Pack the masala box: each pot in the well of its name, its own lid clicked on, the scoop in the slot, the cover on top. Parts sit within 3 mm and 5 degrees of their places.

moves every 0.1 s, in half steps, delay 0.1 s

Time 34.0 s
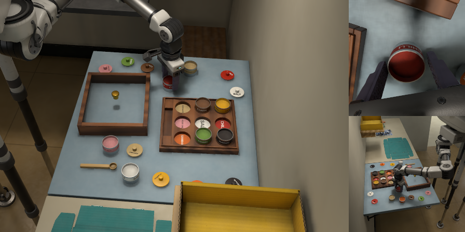C550 R499756505500600500448500585055e425677553

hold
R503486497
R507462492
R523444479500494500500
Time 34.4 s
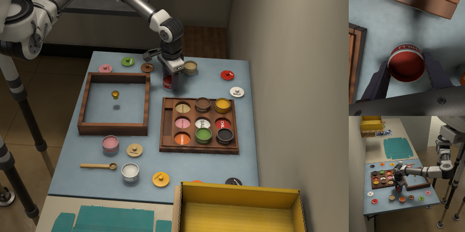C550 R499755505500600500448500585051e425677553

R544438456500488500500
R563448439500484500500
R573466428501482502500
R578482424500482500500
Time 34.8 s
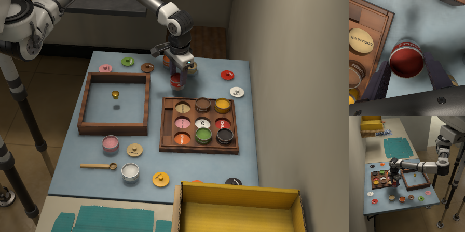C550 R508743496500600500441500581052e435672548

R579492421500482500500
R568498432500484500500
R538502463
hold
